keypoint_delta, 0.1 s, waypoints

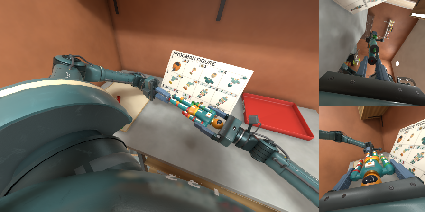R 179 370 324, -75 -6 66, 66 -1 75, 102. L 34 360 426, 76 5 -65, 3 -100 -3, 24. Base. Head 47 44. Camera 526, 0 69 72, 100 0 0

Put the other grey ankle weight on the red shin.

R499500499507498510495499494 L506499494500528502501480501 B500500500 E498499
